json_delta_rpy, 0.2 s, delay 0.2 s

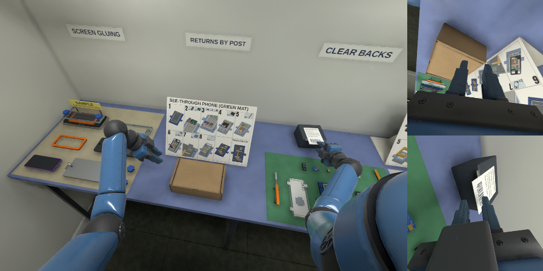R 521 -724 86, 81 -29 -50, 47 -17 86, 26. L 620 35 150, -2 -50 -87, 100 -4 0, 28. Base. Camera 106 -22 829, 64 -18 -75, -27 -96 0

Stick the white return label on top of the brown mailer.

{"right": {"position": {"x": 7.2, "y": -2.5, "z": 5.7}}}
